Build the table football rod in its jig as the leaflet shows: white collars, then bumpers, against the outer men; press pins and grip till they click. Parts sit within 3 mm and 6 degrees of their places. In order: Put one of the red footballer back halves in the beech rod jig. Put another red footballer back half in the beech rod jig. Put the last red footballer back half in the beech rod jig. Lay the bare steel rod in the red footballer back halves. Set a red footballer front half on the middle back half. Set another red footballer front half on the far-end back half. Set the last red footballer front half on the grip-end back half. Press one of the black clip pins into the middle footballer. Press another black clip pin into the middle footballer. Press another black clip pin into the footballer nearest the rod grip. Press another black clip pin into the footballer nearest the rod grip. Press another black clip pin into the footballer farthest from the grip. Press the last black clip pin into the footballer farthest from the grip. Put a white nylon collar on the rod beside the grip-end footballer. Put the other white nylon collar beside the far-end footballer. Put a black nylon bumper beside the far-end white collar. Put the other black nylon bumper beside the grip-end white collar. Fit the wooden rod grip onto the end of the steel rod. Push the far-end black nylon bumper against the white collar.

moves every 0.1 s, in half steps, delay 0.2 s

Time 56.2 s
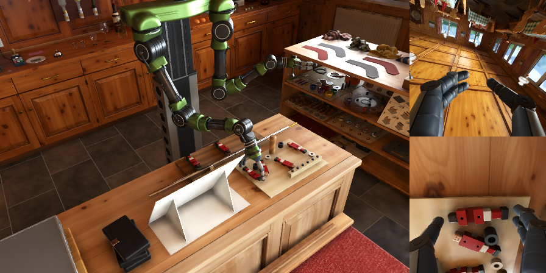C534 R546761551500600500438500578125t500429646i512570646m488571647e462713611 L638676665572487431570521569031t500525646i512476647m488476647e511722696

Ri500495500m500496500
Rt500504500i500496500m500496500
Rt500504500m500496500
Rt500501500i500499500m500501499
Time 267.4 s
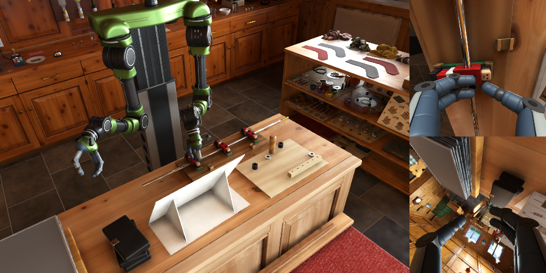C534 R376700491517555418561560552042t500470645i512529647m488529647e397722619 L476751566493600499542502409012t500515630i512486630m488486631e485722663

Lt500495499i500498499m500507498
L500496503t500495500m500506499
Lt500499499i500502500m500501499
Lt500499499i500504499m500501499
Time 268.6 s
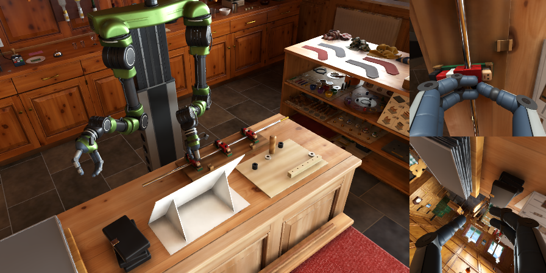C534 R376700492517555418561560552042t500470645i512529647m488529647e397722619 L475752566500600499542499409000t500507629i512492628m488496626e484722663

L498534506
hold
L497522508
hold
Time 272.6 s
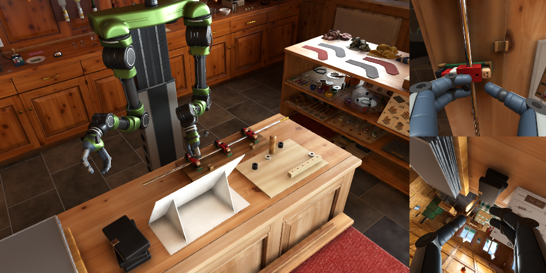C534 R386703498527561425560550563042t500470645i512529647m488529647e398722623 L476747566500600500542500409020t500519630i512482630m488482631e484722662

R634558594545452479500
R633558596545448479500 Lm500499500
R633558599546444482500
R633560599546440485500 Lm500498500
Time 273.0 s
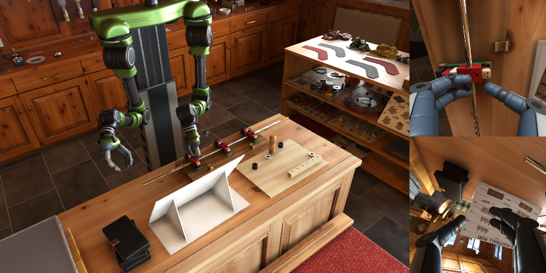C534 R407712513550570449548527584042t500470645i512529647m488529647e398721630 L476747567500600500542500409020t500519630i512482631m488484631e484722661

R635560597550434487500
R633560596551430488500 Li500501500m500498500
R627558591550428490500
R619554585548428493500
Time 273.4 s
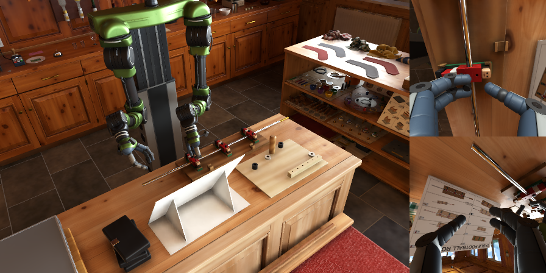C534 R429722529566574486520500598042t500470645i512529647m488529647e395721630 L476747566500600500542500409020t500519630i512481631m488483630e484722661

R602546573541434495500 Lm500498501
R585536563535442496500
R563526546527458497500
R543518532520470500500 Li500502500
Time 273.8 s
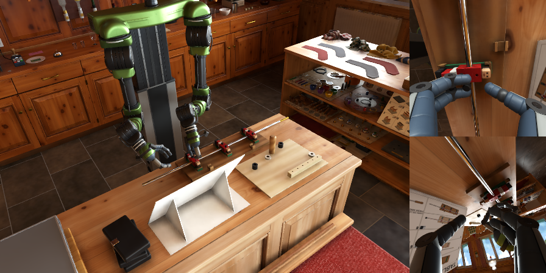C534 R448731544566568532481474595042t500470645i512529647m488529647e394722621 L476747566500600500542500409021t500519630i512481631m488482630e484722661

R526510522513482500500
R516504512507490500500
R508502509
Li500500499
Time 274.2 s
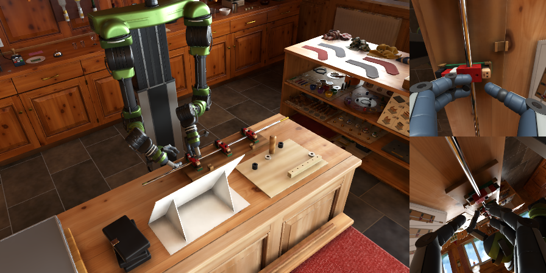C534 R456735550558562553463462585042t500470645i512529647m488529647e395723614 L476747566500600500542500409021t500519630i512483631m488481631e484722662

R500500503500498500500 Lm500501500
Li500499500
Li500498500m500502499
Li500497501
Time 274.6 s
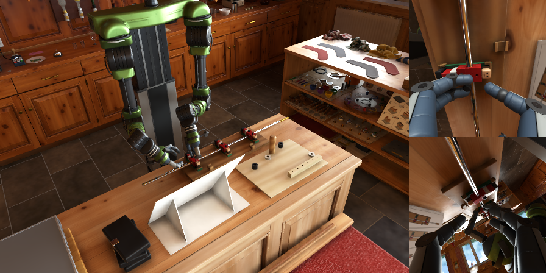C534 R457735551556562555461461583042t500470645i512529647m488529647e395723613 L476747567500600500542500409020t500519630i512484630m488480631e484722662

Lm500502499
Li500497501m500502499
hold
Lm500503499
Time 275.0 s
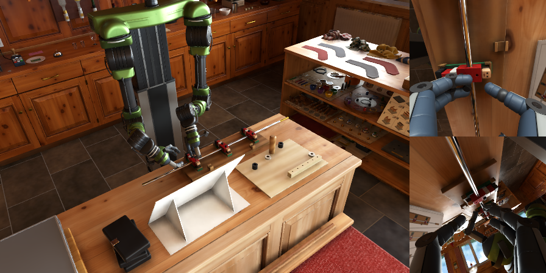C534 R457735551556562555461461583042t500470645i512529647m488529647e395723613 L476747566500600500542500409021t500519630i512483630m488481631e484722662

hold
hold
hold
hold
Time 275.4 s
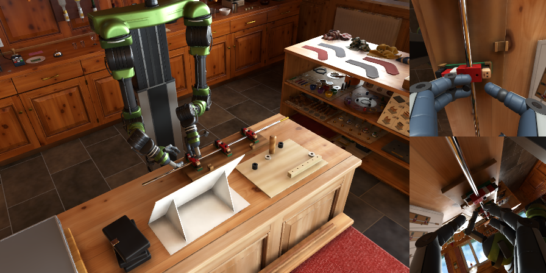C534 R457735551556562555461461583042t500470645i512529647m488529647e395723613 L476747566500600500542500409020t500519630i512481631m488483630e484722662

Lm500499501
Li500501500m500498501
L500500500i500502499
L505502496504500501500m500497501
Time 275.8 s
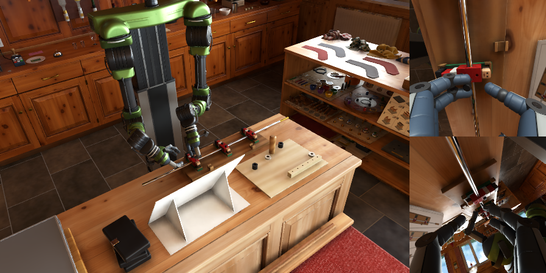C534 R457735551556562555461461583042t500470645i512529647m488529647e395723613 L476747566500600500542500409020t500519630i512480631m488484630e484722662

L509506492509500502500i500503499
L511508488512500501500
L510508490512500501500i500503499m500497501
L508506493509502502500
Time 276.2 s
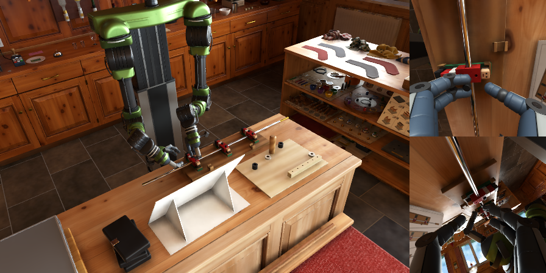C534 R457735551556562555461461583042t500470645i512529647m488529647e395723613 L476748566500600502542502409021t500519630i512480631m488483630e484722660

L505506496
R500498503 L503502500503500500500
hold
hold
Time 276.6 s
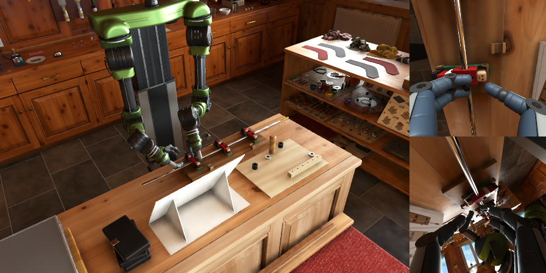C534 R457735551556562555461461583042t500470645i512529647m488529647e395723613 L478749564499600508542508409021t500519630i512483630m488481631e484721656

Lm500501500
Li500499501m500502500
Li500498501
Lm500503500
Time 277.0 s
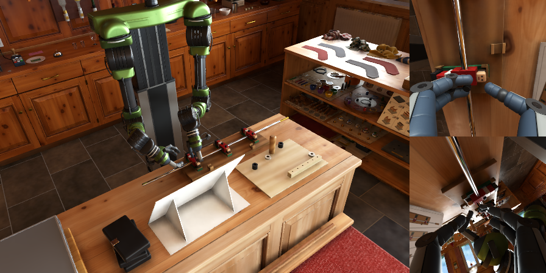C534 R457735551556562555461461583042t500470645i512529647m488529647e395723613 L478749564499600508542508410021t500519630i512484630m488480631e484721656

Lm500503499
Li500498501
hold
Li500497501m500502499
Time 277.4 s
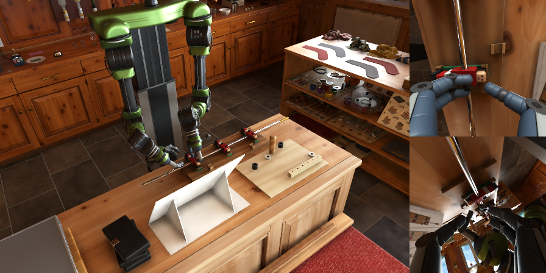C534 R457735551556562555461461583042t500470645i512529647m488529647e395723613 L478749564499600508542508410020t500519630i512483630m488481632e484721656

hold
Lm500502499
hold
Li500499500m500501499
